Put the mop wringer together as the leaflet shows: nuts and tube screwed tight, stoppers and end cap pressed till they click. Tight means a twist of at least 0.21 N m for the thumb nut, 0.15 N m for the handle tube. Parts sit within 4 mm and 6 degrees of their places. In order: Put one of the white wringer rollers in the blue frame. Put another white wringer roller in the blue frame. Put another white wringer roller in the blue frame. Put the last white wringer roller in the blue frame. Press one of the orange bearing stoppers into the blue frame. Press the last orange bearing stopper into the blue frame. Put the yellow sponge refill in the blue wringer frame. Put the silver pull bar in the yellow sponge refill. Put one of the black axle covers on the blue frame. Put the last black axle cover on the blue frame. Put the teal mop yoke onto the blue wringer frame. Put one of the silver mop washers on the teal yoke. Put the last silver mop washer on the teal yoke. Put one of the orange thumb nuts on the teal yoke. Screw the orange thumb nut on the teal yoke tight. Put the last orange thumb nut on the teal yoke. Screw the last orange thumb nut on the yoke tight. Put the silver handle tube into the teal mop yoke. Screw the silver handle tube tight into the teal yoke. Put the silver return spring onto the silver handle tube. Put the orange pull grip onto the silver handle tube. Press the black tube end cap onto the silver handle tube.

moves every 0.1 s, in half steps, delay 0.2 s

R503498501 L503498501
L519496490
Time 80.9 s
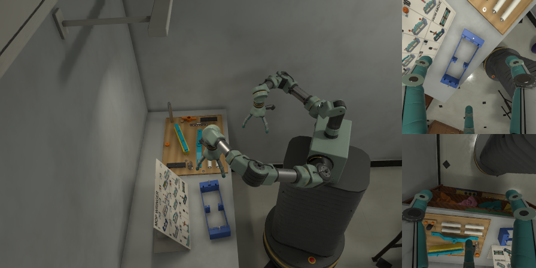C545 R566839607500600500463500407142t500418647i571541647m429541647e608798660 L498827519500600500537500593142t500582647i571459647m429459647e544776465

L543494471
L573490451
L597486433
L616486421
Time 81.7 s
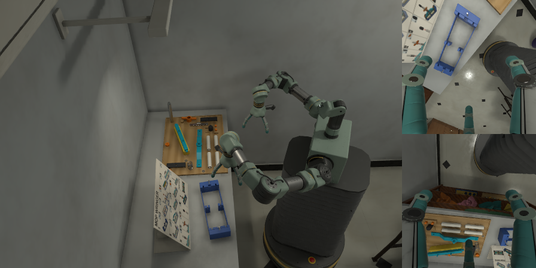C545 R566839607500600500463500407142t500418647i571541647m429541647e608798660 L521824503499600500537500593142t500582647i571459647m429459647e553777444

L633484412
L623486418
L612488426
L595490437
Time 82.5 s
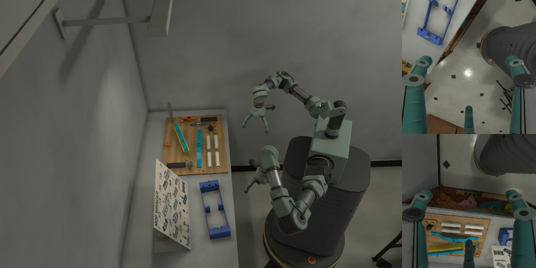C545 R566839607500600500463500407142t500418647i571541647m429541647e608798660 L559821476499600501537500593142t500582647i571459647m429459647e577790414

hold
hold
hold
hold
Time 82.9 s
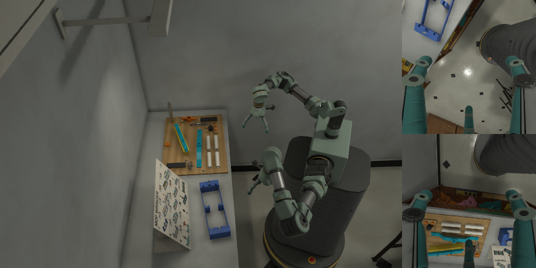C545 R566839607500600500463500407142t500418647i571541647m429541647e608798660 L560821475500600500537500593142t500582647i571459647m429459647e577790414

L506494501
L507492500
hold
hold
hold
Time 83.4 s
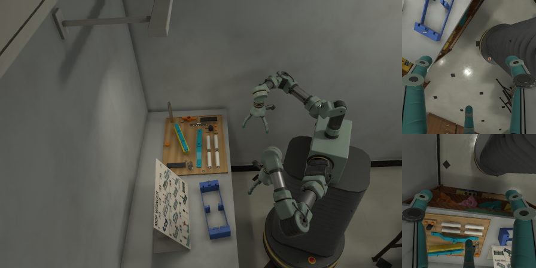C545 R566839607500600500463500407142t500418647i571541647m429541647e608798660 L561820475500600500537500593142t500582647i571459647m429459647e578790414

hold
B501500506
L504498502 B503501516
B505502529
B507503540
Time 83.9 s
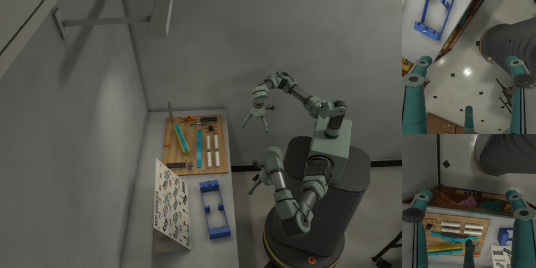C545 R565839606500600500464500407142t500418647i571541647m429541647e607798660 L562820474500600500536500593142t500582647i571459647m429459647e578790413

B509504551
B511504560
B512505568
B513505573
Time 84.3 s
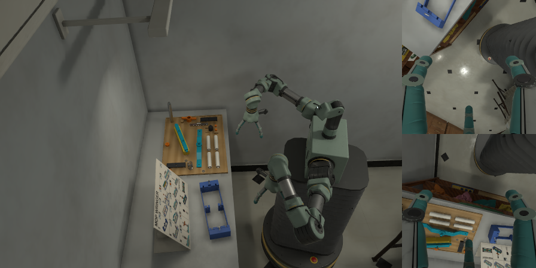C545 R550839592500600500479500402142t500418647i571541647m429541647e583798651 L568820461500600500521500598142t500582647i571459647m429459647e594790403

B514506576
B514506577
B513506576
B513505573
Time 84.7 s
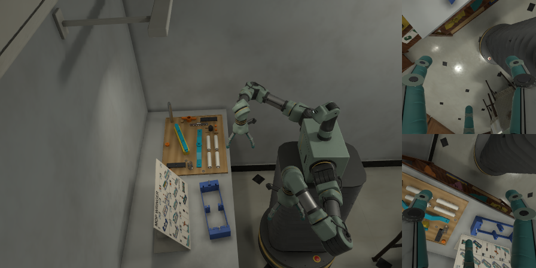C545 R536839570500600500499500400142t500418647i571541647m429541647e560798637 L579820445500600500501500600142t500582647i571459647m429459647e613790395

L504496502 B512505568
B511504561
B509504552
B507503541
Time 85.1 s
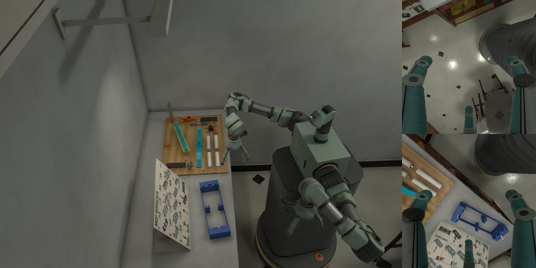C545 R525839541500600500522500402142t500418647i571541647m429541647e529798609 L595820430500600500478500598142t500582647i571459647m429459647e644790388

B505502529
B503501517
hold
hold
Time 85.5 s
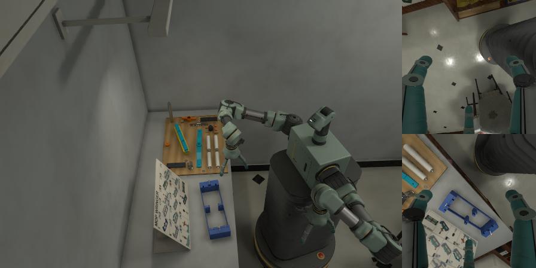C545 R522839529500600500531500405142t500418647i571541647m429541647e521798598 L603820425500600501469500595142t500582647i571459647m429459647e654790388

hold
hold
hold
R488514525500486500500
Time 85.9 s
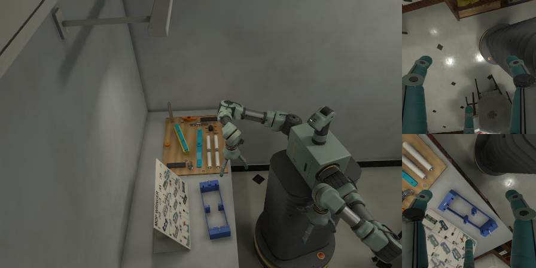C545 R522839529500600500531500405142t500418647i571541647m429541647e520798597 L603820425500600500469500595142t500582647i571459647m429459647e655790388

R477532552500472500500t500504500i497498500m503498500
R462552580500458500500t500505500i496498500m504498500
R456564596500450500500t500508500i493496500m507496500
R450570605500442500500t500511500i490495500m510495500
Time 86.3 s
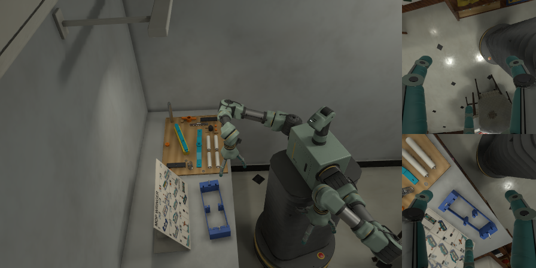C545 R519844535500600500543500410141t500422647i568539647m432539647e522800604 L603820424500600500469500595142t500582647i571459647m429459647e655790388

R449574608500436500500t500510500i491495500m509495500
R451574611500432500500t500507500i491495500m509495500
R453574613498428501500t500505500i491495500m509495500
R453574613498428501500t500505500i491494500m509494500
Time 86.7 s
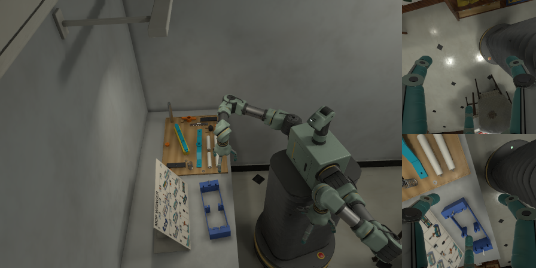C545 R510856553501600500572500431116t500434647i557533647m443533647e528806621 L603820425500600500469500595142t500582647i571459647m429459647e655790388

R453574613499428503500t500506500i491495500m509495500
R453574610501432502500t500507500i491494500m509494500
R454574608501434502500t500508500i490494500m510494500
R459568597501440502500t500508500i490494500m510494500
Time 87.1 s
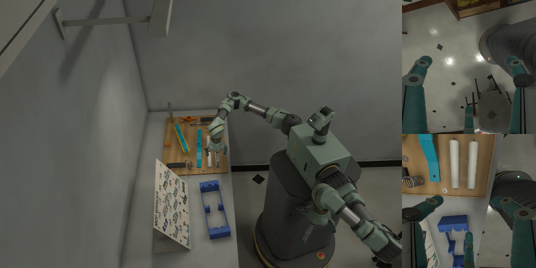C545 R503868570500600500592500462097t500440647i547527647m453527647e534810631 L603820425500600500469500595142t500582647i571459647m429459647e655790388

R463564585501448502500t500508500i490494500m510494500
R473558564501462502500t500508500i490495500m510495500
R482552545500476500500t500509500i495497500m505497500
R491534525500488500500t500512499i496498499m504498499
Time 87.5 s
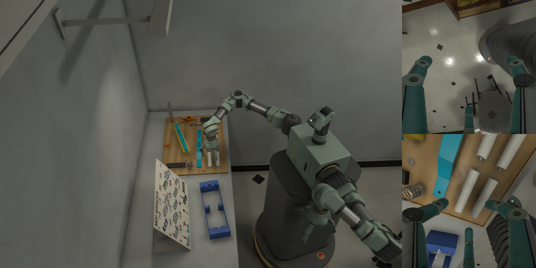C545 R495880586500600500600500495072t500450647i536520647m464520647e540814639 L603820425500600500469500595142t500582647i571459647m429459647e655790388

Rt500505499
Rt500506499i489494497m511493497
Rt500503500i499500500m501500500
Rt500504501
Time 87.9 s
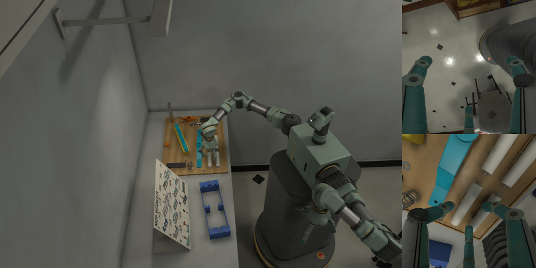C545 R493886590501600500600499503055t500461646i529517646m471517646e541816641 L603820425500600500469500595142t500582647i571459647m429459647e655790388

hold
Rt500502500
hold
R502496499
hold
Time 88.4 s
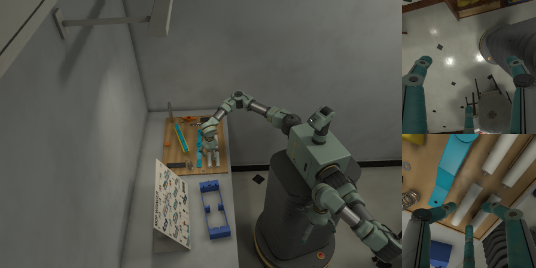C545 R493886590500600500600500502053t500465646i530518646m470518646e541816641 L603820425500600500469500595142t500582647i571459647m429459647e655790388

hold
R503496501
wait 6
R502522496
R503544493499500503500
R502558492
R501552494
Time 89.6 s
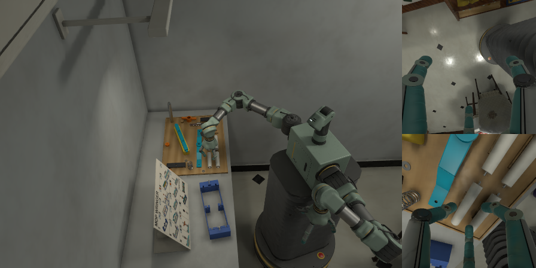C545 R493886590500600500600500502053t500465646i530518646m470518646e541817641 L603820425500600500469500595142t500582647i571459647m429459647e655790388

R501534497
hold
R503502501
Rt500504500i497498500m503498500
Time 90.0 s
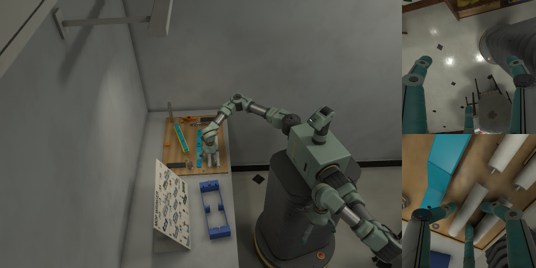C545 R493895589500600500600500502053t500465646i530518646m470518646e541821639 L603820425500600500469500595142t500582647i571459647m429459647e655790388

Rt500512500i490494500m510494500
hold
Rt500503499i496497499m504497499
Rt500505498i493495497m507495497
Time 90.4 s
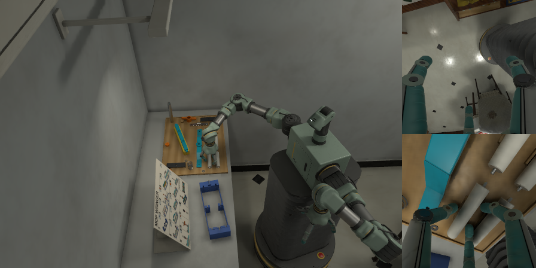C545 R493896589499600500600501502045t500470647i527516647m473516647e541821639 L603820425500600500469500595142t500582647i571459647m429459647e655790388

Rt500509496i489493495m511493495
hold
Rt500510497
Rt500511497i496493498m504493498
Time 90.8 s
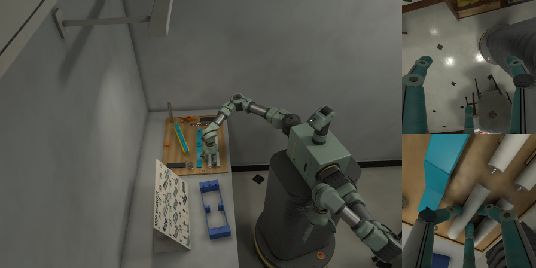C545 R494896589499600500600501502030t500475646i519512645m481512645e541821640 L603820425500600500469500595142t500582647i571459647m429459647e655790388

R500492500i498493499m502493499
R502488499t500510496
R503478501
R503470501t500507497i500494499m500494499
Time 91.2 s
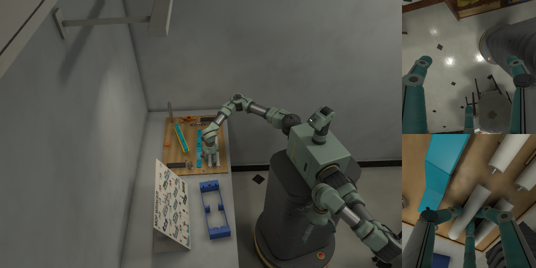C545 R493896589499600500600501502022t500477646i514510644m486510644e541821639 L603820425500600500469500595142t500582647i571459647m429459647e655790388

R503460501i502495499m498495499
R503454501t500506498
R501450502i503496500m497496500
R501450502t500510496i500495499m500494499
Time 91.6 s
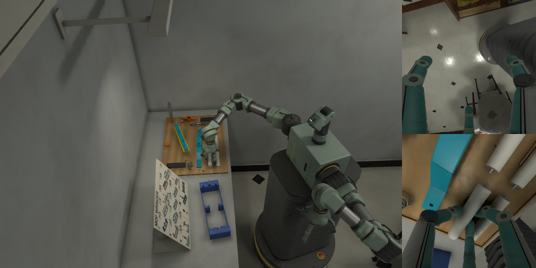C545 R494891589499600500600501502023t500477646i515510644m485510644e541818640 L603820425500600500469500595142t500582647i571459647m429459647e655790388

R503464501t500511495i499494499
Rt500511496i493495497m507495497
R502492499
hold
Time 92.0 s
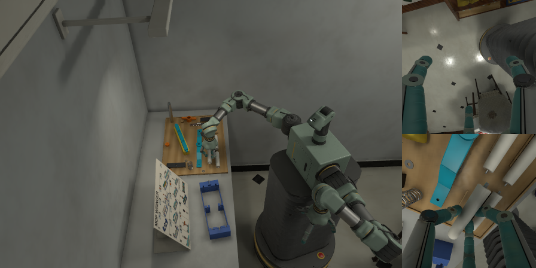C545 R493884589499600500600501502023t500477646i515509644m485509644e541816641 L603820425500600500469500595142t500582647i571459647m429459647e655790388

Rt500509497i497495498m503495498
Rt500507498i501496500m499497500
R502484489t500504499i503499501m496499501
R502462467500498500500t500503499i505499501m495499501
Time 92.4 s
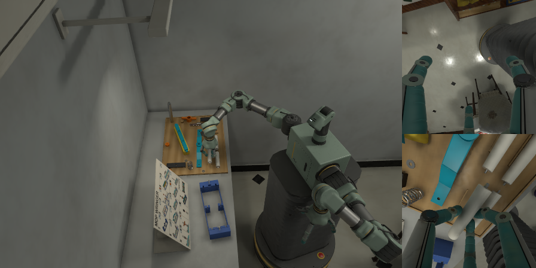C545 R493883589499600500600501502020t500477646i512510644m489510644e541816640 L603820425500600500469500595142t500582647i571459647m429459647e655790388

R502442434500496500500i505500501m495500501
R501436401t500502499m496500501
R501440375500496500500t500501499m498499500e439466416
R503448359499494498500t500503499i497497499m503497499
